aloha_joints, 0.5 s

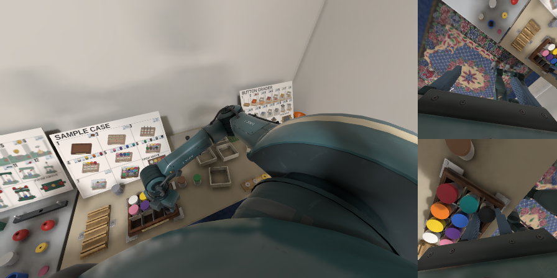R joints 67 33 -102 108 -117 74 -32, 357 -99 838, 0 0 -100, -92 -40 0, 34. L joints -26 115 32 117 111 -83 38, 373 338 1128, 0 0 -100, 0 -100 0, 110. Torso joints 472. Base. Head -45 43. Camera 88 -59 1405, 52 -52 -68, -71 -71 0
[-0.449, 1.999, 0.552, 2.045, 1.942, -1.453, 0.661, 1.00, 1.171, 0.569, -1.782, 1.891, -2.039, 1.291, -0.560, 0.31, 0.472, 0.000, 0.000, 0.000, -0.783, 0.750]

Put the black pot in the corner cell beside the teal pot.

[-0.450, 1.999, 0.552, 2.045, 1.942, -1.453, 0.661, 1.00, 1.169, 0.569, -1.782, 1.889, -2.042, 1.288, -0.561, 0.42, 0.472, 0.000, 0.000, 0.000, -0.783, 0.750]
